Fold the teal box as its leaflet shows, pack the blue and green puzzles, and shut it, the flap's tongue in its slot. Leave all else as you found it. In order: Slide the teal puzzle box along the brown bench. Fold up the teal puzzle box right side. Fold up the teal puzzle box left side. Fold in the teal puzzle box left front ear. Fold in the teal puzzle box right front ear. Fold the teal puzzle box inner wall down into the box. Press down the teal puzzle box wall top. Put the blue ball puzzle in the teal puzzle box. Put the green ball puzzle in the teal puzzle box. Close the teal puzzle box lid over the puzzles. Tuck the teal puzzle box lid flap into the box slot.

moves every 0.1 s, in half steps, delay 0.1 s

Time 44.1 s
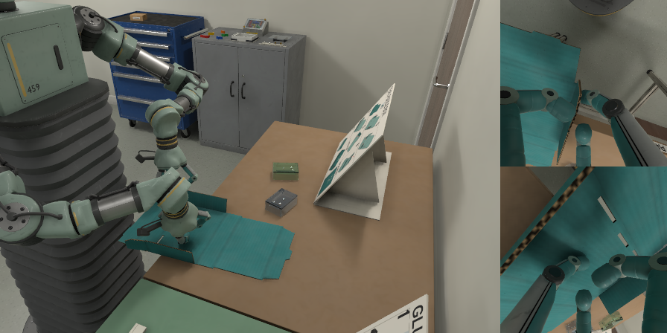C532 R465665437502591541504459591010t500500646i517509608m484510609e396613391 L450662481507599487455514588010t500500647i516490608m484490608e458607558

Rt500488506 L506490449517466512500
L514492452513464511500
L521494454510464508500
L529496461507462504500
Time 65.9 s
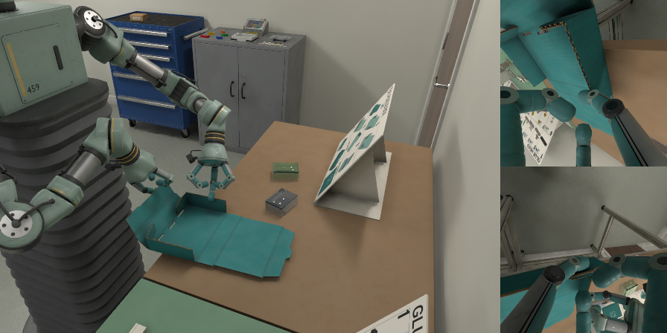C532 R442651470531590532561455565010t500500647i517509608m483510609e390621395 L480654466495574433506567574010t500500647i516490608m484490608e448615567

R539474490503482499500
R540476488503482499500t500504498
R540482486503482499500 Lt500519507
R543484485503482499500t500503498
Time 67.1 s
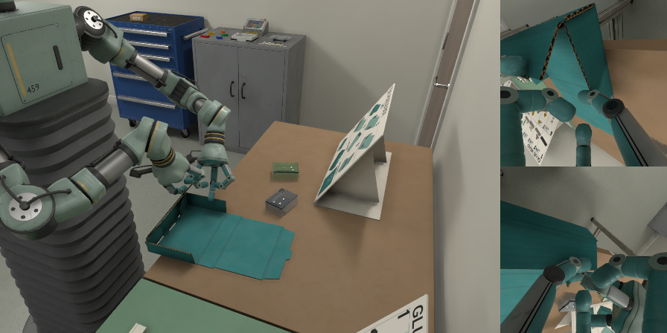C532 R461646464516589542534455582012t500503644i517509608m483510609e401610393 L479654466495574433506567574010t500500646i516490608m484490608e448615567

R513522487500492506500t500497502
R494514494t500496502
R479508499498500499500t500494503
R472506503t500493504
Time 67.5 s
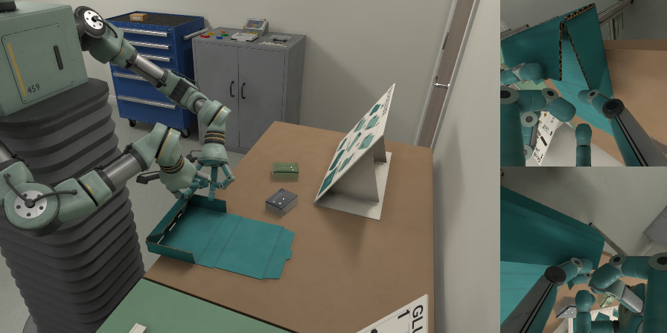C532 R464649462512590543531456584013t500505644i517509608m483510609e402609395 L479654466495574433506567574010t500500647i516490608m484490608e448615567

Rt500493504
Rt500493504
R494504500t500493504
Rt500492504
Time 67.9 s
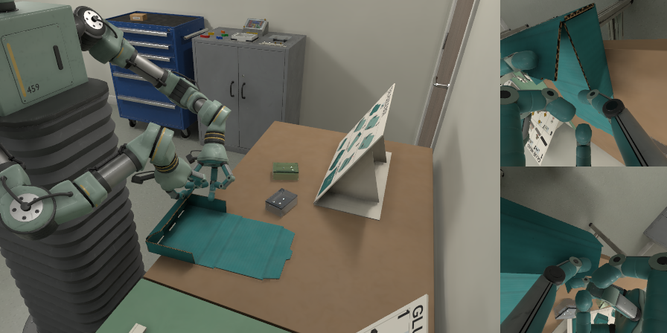C532 R461649463513590543531456584011t500502645i517509608m483510609e401610394 L479654466495574433506567574010t500500647i516490608m484490608e448615567

Rt500492505
Rt500492505
R499502496498500499500
R506496496497502497500t500492504
R511492493497504495500t500491504
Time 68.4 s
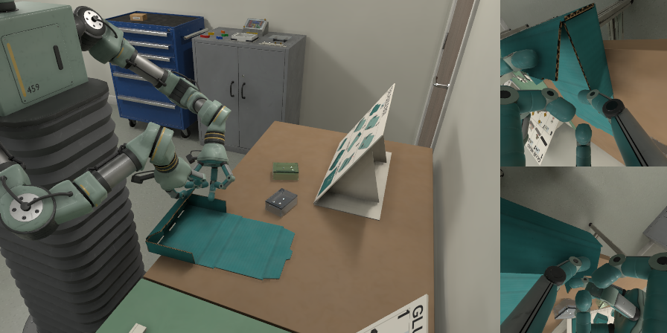C532 R461649463513590543530455584011t500501647i517509608m483510609e401610394 L479654466495574433506567574010t500500647i516490608m484490608e448615567

R513488492499506496500 Lt500520507
R514492490498504499500
R514502490499500502500t500495502
R515514492498496506500t500496502
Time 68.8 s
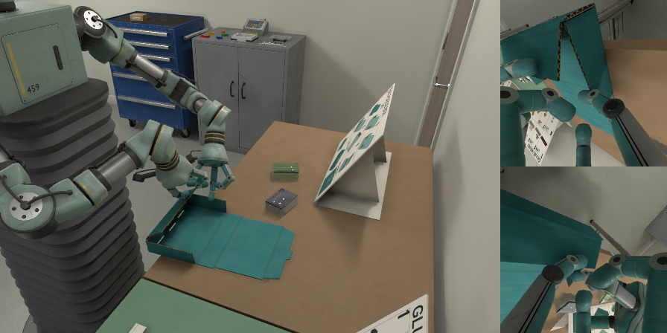C532 R463647462515589542531455584012t500497648i517509608m483510609e401609393 L479654466495574433506567574010t500500646i516490608m484490608e448615567

R515522492499498508500t500497501
R515524492501498511500t500498501 Lt500519508
R513526494501500511500t500499501
R512526495501500511500
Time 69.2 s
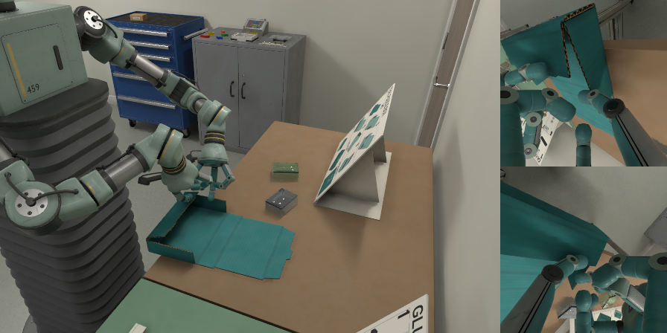C532 R465650461510590543532456584011t500498648i517509608m483510609e403609395 L479654466495574433506567574010t500500646i516490608m484490608e448615567

R508528496501500511500t500498501
R505526497501500511500t500498501
R501518498 Lt500519507
hold
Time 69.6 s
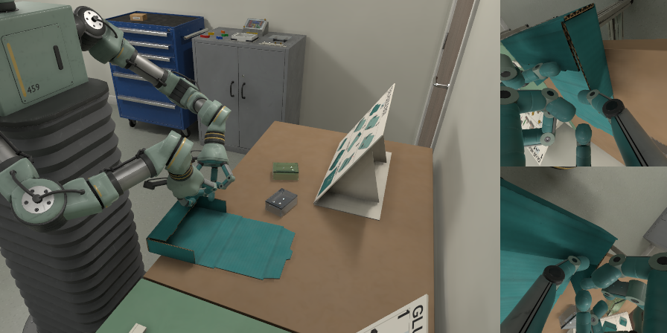C532 R467654461505590544534457584010t500500647i517509608m483510609e405609397 L480654466495574433506567574010t500500647i516490608m484490608e448615567

hold
R496500501
R491496501499502497500
R486490504497500495500
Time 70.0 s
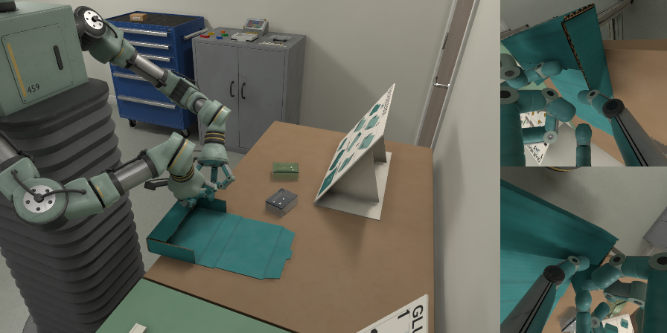C532 R467654461504590544534458584010t500500647i517509608m483510609e405608398 L480654466495574433506567574010t500500646i516490608m484490608e448615567

R482488505498500493500
R479488506498500493500
R477490505498500493500t500497501
R477490507498502493500
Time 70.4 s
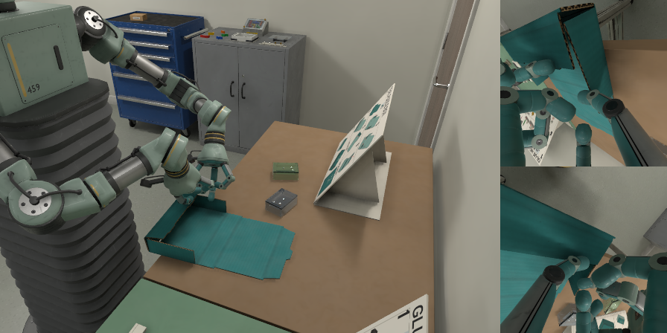C532 R465652461507590543533457584010t500500647i517509608m483510609e404609396 L480654466495574433506567574010t500500646i516490608m484490608e448615567

R477492507498500493500
R479494506
hold
hold
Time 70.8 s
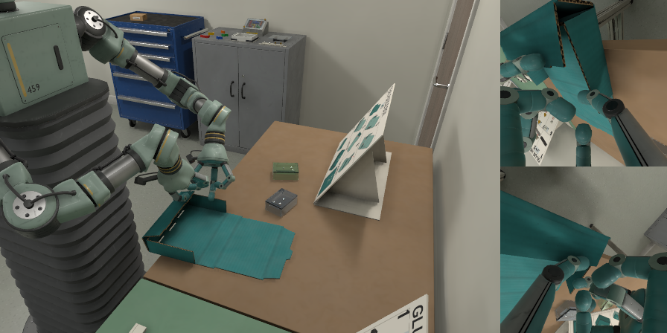C532 R462650462511590542531456584010t500500646i517509608m483510609e402609394 L480654466495574433506567574010t500500646i516490608m484490608e448615567

R494502500
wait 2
R501506498501500503500t500498502
R503512497500500506500
R508516496501500509500
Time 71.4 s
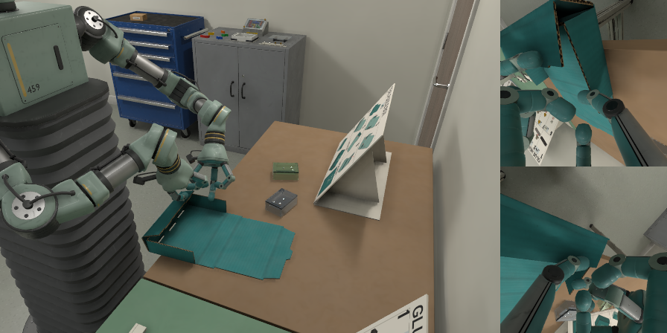C532 R462650462511590542531456585010t500500646i517509608m483510609e402610394 L480654466495574433506567574010t500500646i516490608m484490608e448615567

R509520497501500509500
R509522497501500511500t500496502
R507522498503500511500
R505522497503500511500t500495503
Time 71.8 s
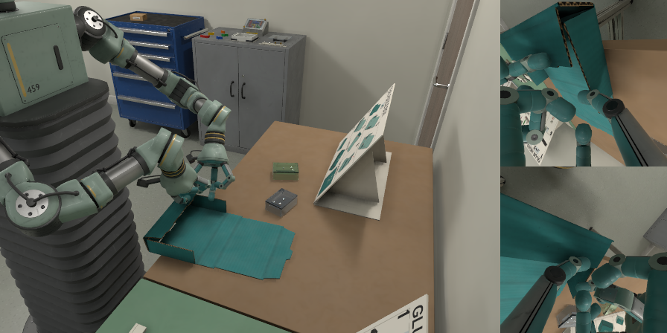C532 R463653462507590543533457584011t500502646i517509608m483510609e403609395 L480654466495574433506567574010t500500646i516490608m484490608e448615567

R504522499503500511500
R504522499
R503522499500500506500t500494503
R503520499
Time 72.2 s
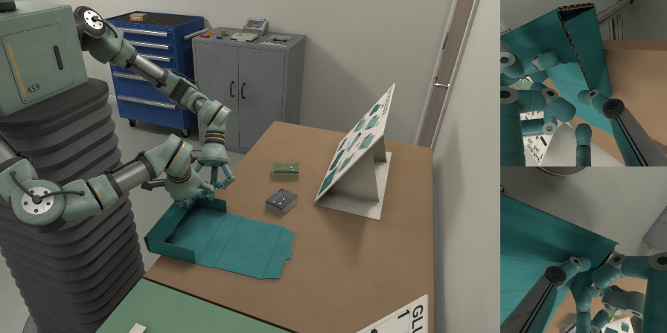C532 R464655461502589545535458583012t500503646i517509608m483510609e404609397 L480654466496574433506567574010t500500646i516490608m484490608e448615567

R500516500
Rt500490505
Rt500489505
Rt500488506
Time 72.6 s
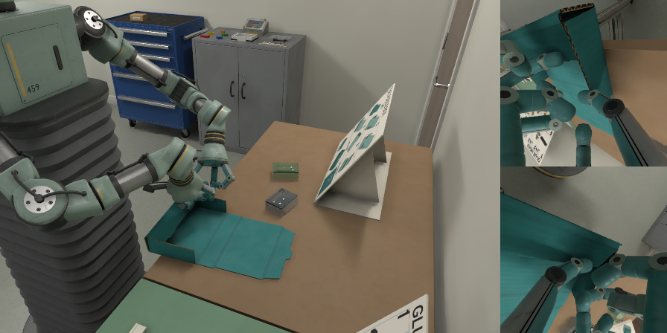C532 R465657461500589545536458583013t500504645i517509608m483510609e405609398 L480654466496574433506567574010t500500646i516490608m484490608e448615567

R497508497t500488506
R498510487497498501500t500488506 Lt500518508
R499512472497494501500t500487506e496504499
R494512460495490503500t500486507
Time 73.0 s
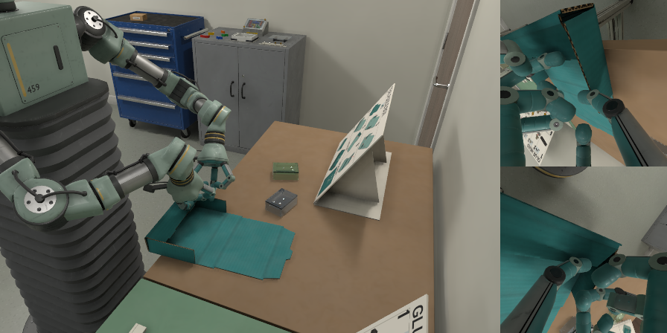C532 R465657461500589545536458583012t500503645i517509608m483510609e405609398 L480654466495574433506567574010t500500646i516490608m484490608e448615567

R490510455495486503500 Lt500519507
R483508455494484504500t500486507
R481506454494482504500
R481504456494482504500
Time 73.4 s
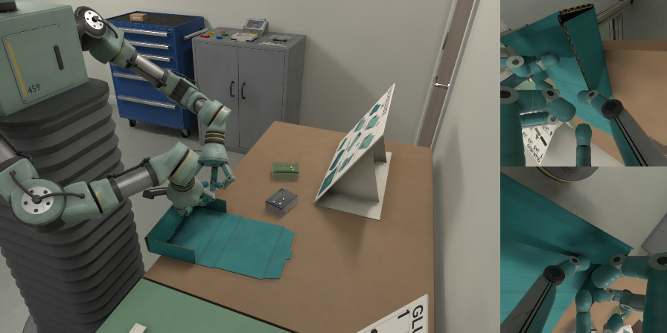C532 R465658456497590544532459586010t500501646i517509608m483510609e404608396 L480654466495574433505567574010t500499647i516490608m484490608e448615567

R481504456495482503500
R481504454495482503500 Lt500520507
R481504456495482503500t500492504
R481504454494482504500t500492503 Lt500520508
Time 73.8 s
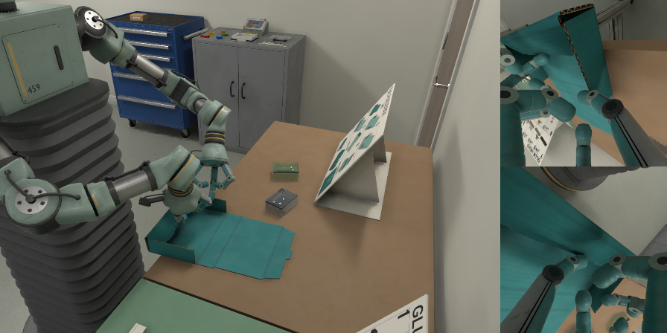C532 R462658448491591541523462590012t500497648i517509608m483510609e404606393 L480654466495574433505567574010t500499646i516490608m484490608e448615567

R483504456494482504500t500493503 Lt500520508
R483504456497482503500t500494503
R483504456497482503500t500495502 Lt500520508
R481504456497482503500t500496502
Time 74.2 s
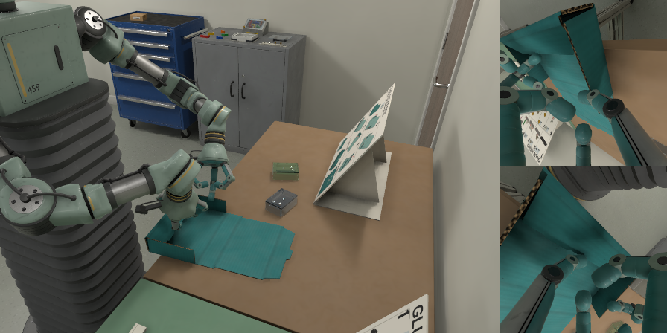C532 R460658441486592538514464592012t500497648i517509608m483510609e404604391 L480654466495574433506567574010t500500646i516490608m484490608e448615567

R482504458495484503500
R487502470496488501500t500496502
R491502482t500497502
Rt500497501
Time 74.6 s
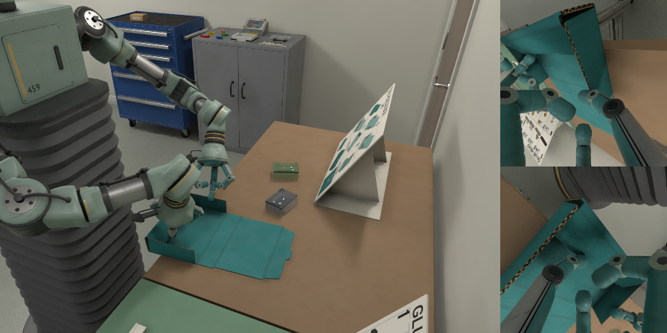C532 R458658435482592535507466594012t500497648i517509608m483510609e403603388 L480654466495574433506567574010t500500647i516490608m484490608e448615567

Rt500497501
Rt500497501
hold
Rt500497502
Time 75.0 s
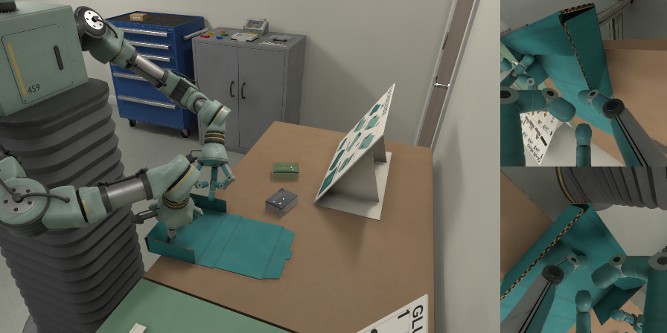C532 R458658434482592534505466594011t500499647i517509608m483510609e403603388 L480654466495574433506567574010t500500647i516490608m484490608e448615567

L496502501
Rt500497502 L496476501
Rt500497502 L495458503t500519507
Rt500497502 L497450503t500515505
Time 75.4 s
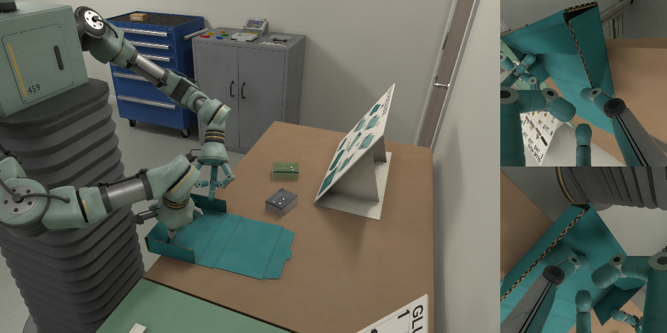C532 R458658434481592534505466594010t500500647i517509608m483510609e403603388 L479652466495574433505567574015t500508650i516490608m484490608e449614567

L490456505503490503500e510486503
L480464504508470507500t500493498e504494501
L468474502515452511500t500484494
R494502500t500498501 L461478502519440513500
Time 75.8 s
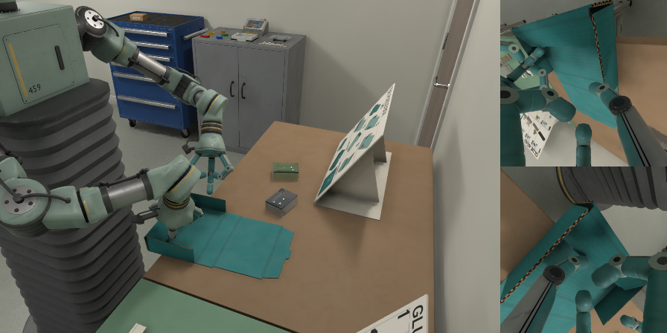C532 R458658434481592534505466594010t500499648i517509608m483510609e403602388 L478646467499576435497565576019t500514652i516490608m484490608e451612568

L460478502521436513500t500490496
L460478502521436513500
Rt500498500 L460480500521434513500
L462480500523434514500t500499499
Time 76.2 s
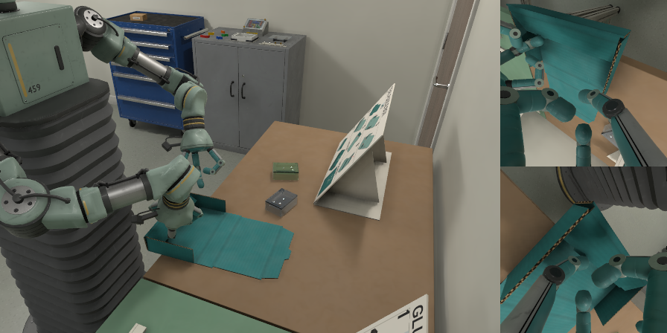C532 R458658434481592534505466594010t500499647i517509608m483510609e403603388 L473643467512583445470555578010t500501647i516490608m484490608e452611566

Rt500498501 L462480500523434514500
L461478502523434514500
L461478502521434513500
L461478502521434513500
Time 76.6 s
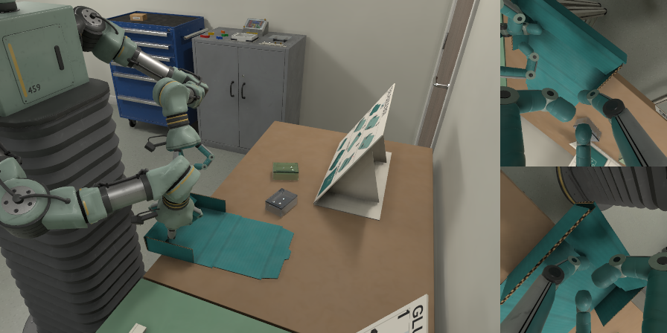C532 R457658434481592534505467594010t500500646i517509608m483510609e403603388 L466641468523591465436541565010t500500646i516490608m484490608e457609557

L463480503521434513500
L464480501521434513500
L472482501519446513500e539436431
L480488502512464508500
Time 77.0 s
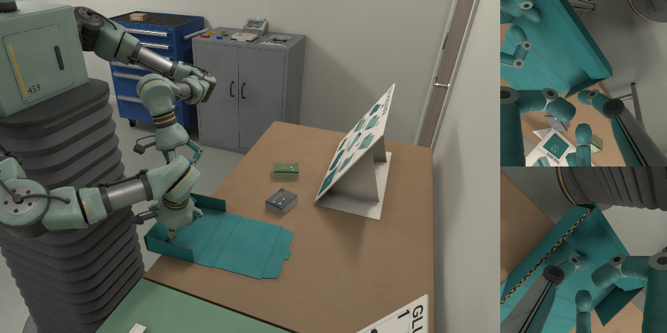C532 R457658434481592534505467594010t500500646i517509608m483510609e403603388 L461638469525596485414529541010t500500646i516490608m484490608e465600544

hold
hold
hold
hold
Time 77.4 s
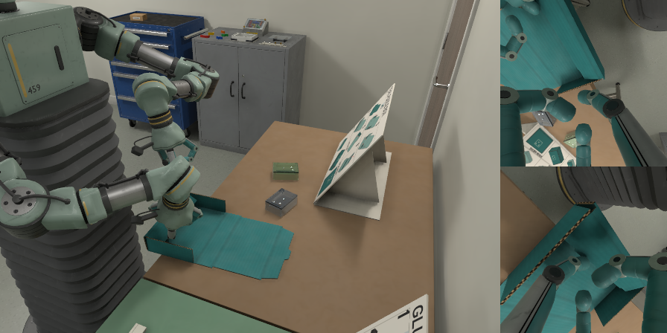C532 R457658434481592534505466594010t500500646i517509608m483510609e403603388 L459637469524597491409526532010t500500646i516490608m484490608e468594539

Lt500501501i500500501m500500501
Lt500512504i503498511m497498511
Lt500538509i517490531m483490531
Lt500559505i540477537m460477537
Lt500562496i548473524m452473524
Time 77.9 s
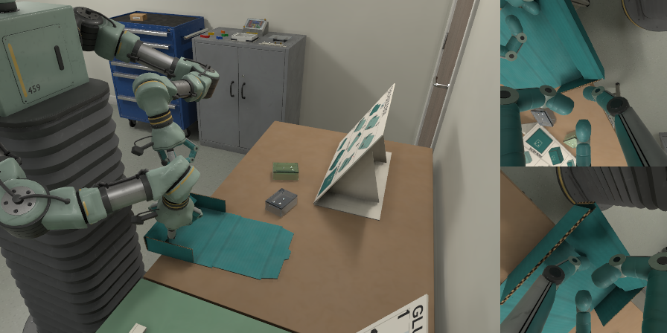C532 R457658434481592534505467594010t500500646i517509608m483510609e403603388 L459637469524597491409525532017t500508650i518489616m482489616e468594539

Rt500497502 Lt500541493i533481508m467481508
Lt500523493i518490499m483490499
Lm493496498
Lm496498499
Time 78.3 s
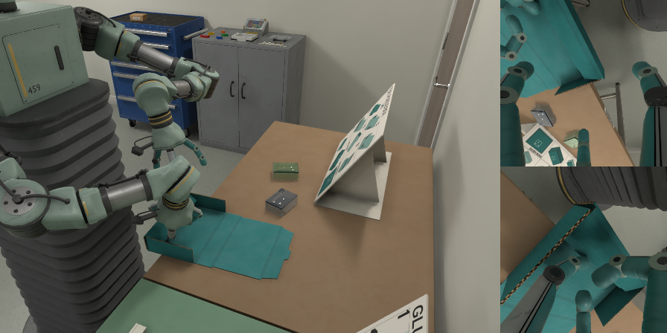C532 R457658434481592534505466594010t500500647i517509608m483510609e403603388 L459637469524597491409525532140t500578649i567461648m433461648e468594539

Lt500496499i497502499m503502499
L499500497t500486500i490506500m510506500
L498504493502500501500m510506500
L497506491501500503500t500491500i491505500m510506500
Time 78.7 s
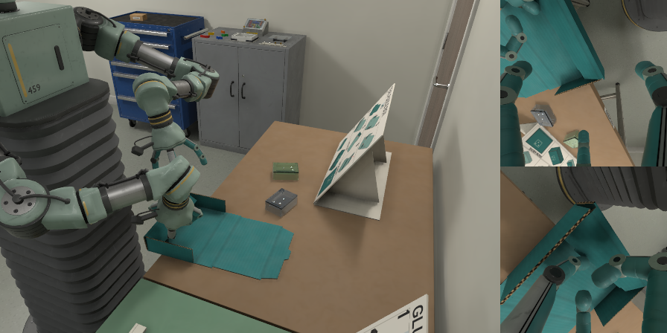C532 R457658434481592534505466594010t500500647i517509608m483510609e403603388 L459637469524597491409525532134t500575647i565462647m435463647e468594539

L497508489t500495500i491505500m510506500
L497506489501502504500t500496500i491505500m510506500
L497506489t500495500i491505500m510506500
L497506489501502504500t500494500i491505500m510506500
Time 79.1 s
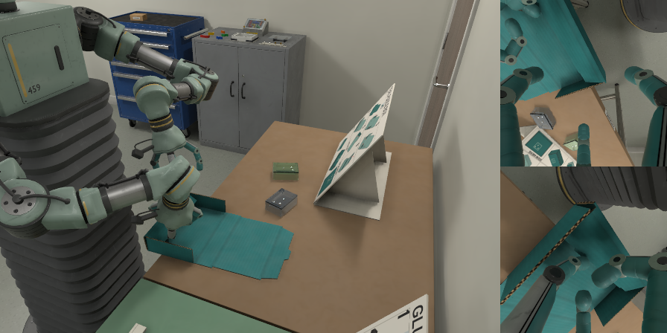C532 R457658434481592534505466594010t500500647i517509608m483510609e403603388 L459639468523597492408524532111t500565647i555468647m446469647e468595537

L495508488t500492500i491505500m510506500
L497508489501500503500t500492500i491505500m509505500
L497508491501500503500t500492500i491505500m504502500
L497508491501500503500t500492500i496502500m504502500
